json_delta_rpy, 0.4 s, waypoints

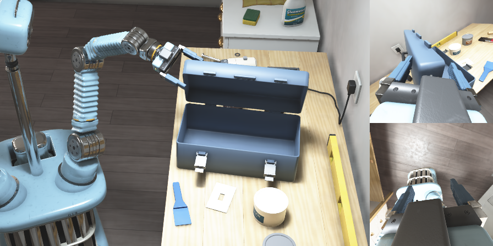R 424 -203 70, 0 0 -100, 0 -100 0, 94. L 331 535 298, 76 61 -22, 47 -75 -46, 94. Camera 1745 -34 1440, -70 27 -67, 36 93 1

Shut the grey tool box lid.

{"right": {"position": {"x": 0.1, "y": 0.0, "z": 0.0}}, "left": {"position": {"x": 43.3, "y": -20.7, "z": -24.7}, "rotation": {"roll": 5.8, "pitch": 16.8, "yaw": -3.1}}}
